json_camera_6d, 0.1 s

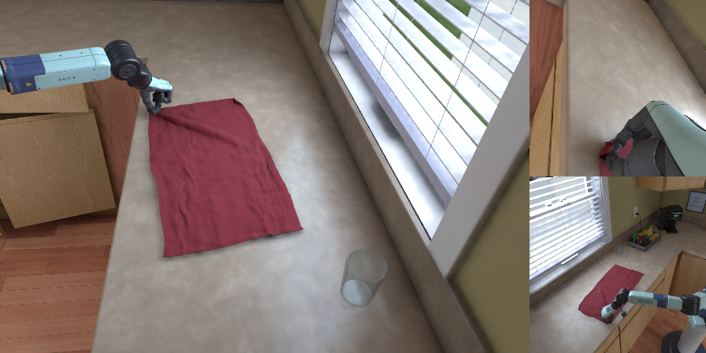R -328 -199 1256, -6 76 65, 46 -55 69, 0, tips 16 40 123, 17 54 124, 7 45 63, -10 43 56, -22 42 51. Camera 1614, 7 -76 -65
{"arm": {"position": [-0.328, -0.199, 1.256], "rotation": [-0.884, -0.345, 0.316, 0.463, -0.553, 0.693], "gripper": 0.000, "thumb": [0.016, 0.040, 0.123], "index": [0.017, 0.054, 0.124], "middle": [0.007, 0.045, 0.063], "ring": [-0.010, 0.043, 0.056], "little": [-0.022, 0.042, 0.051]}}

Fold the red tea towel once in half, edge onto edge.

{"arm": {"position": [-0.322, -0.209, 1.231], "rotation": [-0.909, -0.312, 0.275, 0.411, -0.572, 0.710], "gripper": 0.000, "thumb": [0.017, 0.050, 0.119], "index": [0.019, 0.043, 0.120], "middle": [0.007, 0.045, 0.063], "ring": [-0.010, 0.044, 0.056], "little": [-0.021, 0.041, 0.051]}}
